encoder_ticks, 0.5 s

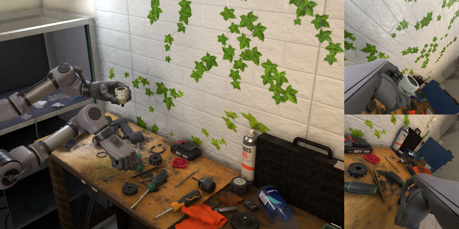R joints 33 -14 66 -48 -90 73, 601 -244 752, 0 0 -100, 34 -94 0, 10, tips 16 29 109, 22 64 110, 5 44 75, -11 40 66, -27 38 60. L joints 48 -20 61 52 -59 24, 689 -146 969, -16 -97 -17, -99 17 0, 33, tips 15 -21 124, 23 -72 125, 5 -65 125, -12 -43 56, -28 -40 51. Torso joints 328. Base. Camera -29 -1119 1462, 64 64 -43, 70 -71 -3
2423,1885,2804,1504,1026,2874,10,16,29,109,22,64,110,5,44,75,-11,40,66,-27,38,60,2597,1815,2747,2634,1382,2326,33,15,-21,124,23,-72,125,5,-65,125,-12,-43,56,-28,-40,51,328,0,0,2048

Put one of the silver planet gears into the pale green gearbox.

2405,1895,2727,1508,1097,2938,11,16,29,109,22,64,110,5,43,75,-11,40,66,-27,38,60,2598,1815,2747,2634,1382,2326,18,20,-63,107,21,-51,119,5,-45,117,-12,-43,56,-28,-41,51,328,0,0,2048
